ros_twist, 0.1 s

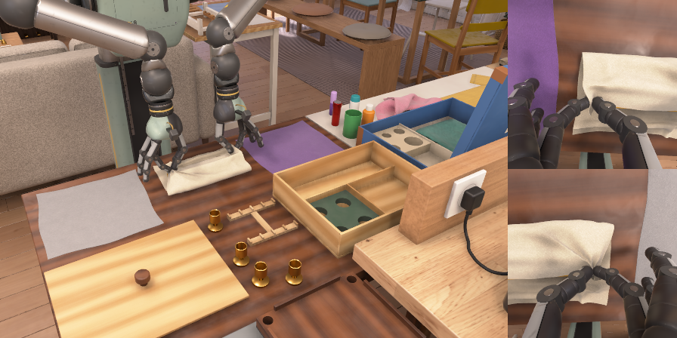R 538 -138 848, 14 0 -99, -4 -100 0, 0, tips 0 -8 146, 23 77 145, 0 8 147, -23 78 145. L 550 46 851, 14 -1 -99, -5 -100 1, 0, tips 0 8 146, 23 -78 145, 0 -7 148, -23 -77 145. Base. Camera 1503 -515 1505, -70 46 -55, 55 83 0

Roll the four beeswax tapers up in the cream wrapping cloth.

right_twist: {linear: {x: -0.015, y: -0.003, z: -0.004}, angular: {x: 0.00, y: 0.00, z: 0.00}}
right_gripper: {position: 0.000}
right_thumb: {thumb_x: 0.000, thumb_y: 0.000, thumb_z: 0.000}
right_index: {index_x: 0.000, index_y: 0.000, index_z: 0.000}
right_middle: {middle_x: 0.000, middle_y: 0.000, middle_z: 0.000}
right_ring: {ring_x: 0.000, ring_y: 0.000, ring_z: 0.000}
left_twist: {linear: {x: -0.016, y: -0.001, z: -0.007}, angular: {x: 0.00, y: 0.00, z: 0.00}}
left_gripper: {position: 0.000}
left_thumb: {thumb_x: 0.000, thumb_y: 0.000, thumb_z: 0.000}
left_index: {index_x: 0.000, index_y: 0.000, index_z: 0.000}
left_middle: {middle_x: 0.000, middle_y: 0.000, middle_z: 0.000}
left_ring: {ring_x: 0.000, ring_y: 0.000, ring_z: 0.000}
cmd_vel: {linear: {x: 0.000, y: 0.000}, angular: {z: 0.00}}
